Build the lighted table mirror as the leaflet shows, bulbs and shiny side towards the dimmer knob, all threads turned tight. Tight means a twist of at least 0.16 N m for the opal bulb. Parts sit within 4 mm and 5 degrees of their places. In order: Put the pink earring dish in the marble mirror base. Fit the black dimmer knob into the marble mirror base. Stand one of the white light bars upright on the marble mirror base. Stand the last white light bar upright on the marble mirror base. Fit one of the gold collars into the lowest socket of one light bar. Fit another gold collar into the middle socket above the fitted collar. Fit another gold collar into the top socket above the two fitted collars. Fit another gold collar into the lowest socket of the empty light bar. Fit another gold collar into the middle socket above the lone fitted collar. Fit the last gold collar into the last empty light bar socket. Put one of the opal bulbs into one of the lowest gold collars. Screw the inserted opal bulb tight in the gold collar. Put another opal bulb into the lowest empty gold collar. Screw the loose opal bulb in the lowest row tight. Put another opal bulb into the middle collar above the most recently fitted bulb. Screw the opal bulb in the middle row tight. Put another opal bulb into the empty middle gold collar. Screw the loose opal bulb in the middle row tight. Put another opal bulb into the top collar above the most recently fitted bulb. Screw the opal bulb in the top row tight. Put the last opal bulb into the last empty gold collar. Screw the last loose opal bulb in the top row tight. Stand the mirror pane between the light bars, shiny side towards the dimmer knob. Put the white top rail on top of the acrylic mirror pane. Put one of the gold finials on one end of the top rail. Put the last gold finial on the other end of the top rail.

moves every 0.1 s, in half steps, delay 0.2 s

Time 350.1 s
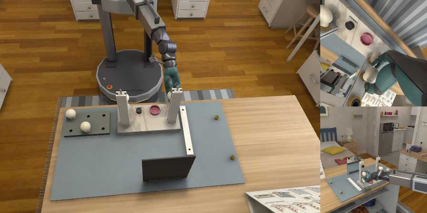C556 R523701403515493401509599494054t515513622i523583623m506582623r492530575l482531565e505677472

hold
hold
Rl500500501
hold
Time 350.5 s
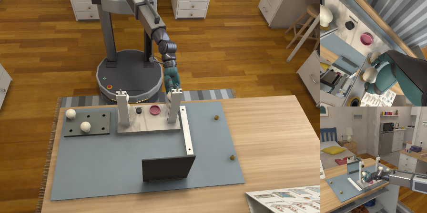C556 R523701403515493401509599494052t515514622i523581623m506582623r492531579l482532570e505677472

hold
hold
hold
hold
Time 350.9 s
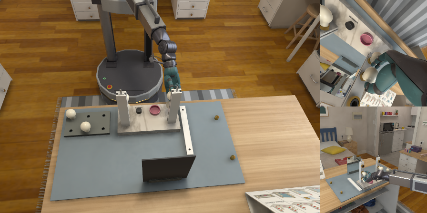C556 R523701403515493401509599494052t515514622i523581623m506582623r492531579l482532570e505677472

Ri500498500m500499500
R499502499503498500500t500504500i500495500m500495500
R497502500i500494500m500495500
Rt500504500i500495500m500495500
Ri500495500m500495500
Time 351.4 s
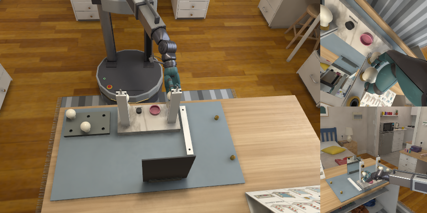C556 R523701403515494401509599495048t515516622i523578623m506579623r492531579l482532570e505677472

Rt500497500i500496500m500495500
Ri500496500m500495500
Ri500501500m500494500
Rt500507499i500498500m500497499r500500499
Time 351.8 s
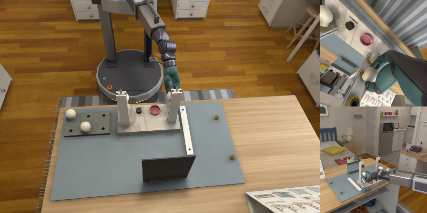C556 R523701403516494401509599495043t515515622i523572623m506572623r492531579l482532570e505677472

Rt501520496i499491499m500491497r500499496l500500498
Rt503531491i499485497m500486494l501499496
Rt503532489i498483496m499483493r500499496
Rt502523493i499488497m499487495r500499496l502499496
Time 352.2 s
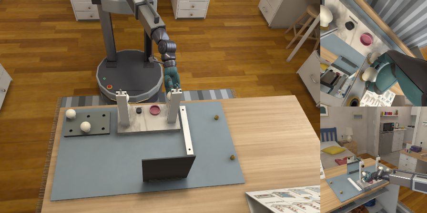C556 R523701403516494401509599495037t515519622i524571623m506571623r492531576l482532568e505677472

Rt502521495i499489498m500488496r500499496l501500496
Rt503524493i499487497m500487495r500499496l501500496
R499502499501500501500t502522494i498488498r500499496l501499496
Rt502521495i498489498m500488496r500499496l501500496
Rr500499496
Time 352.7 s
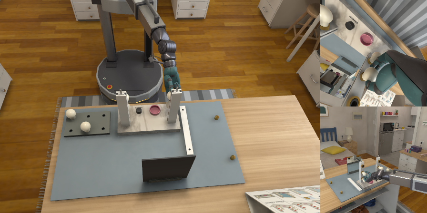C556 R523701403516494401509599495037t515519622i524571623m506571623r492530572l483531562e505677472

Rt501516496i499492498m500491497
Rt500506499i500497500m500497499r500500501l500500501
Rt500499500i500501500m499500500r500501502
Rm499500500
R499504499500500503500t500499500m500501500l500500501
R497502497498500520500i500501500
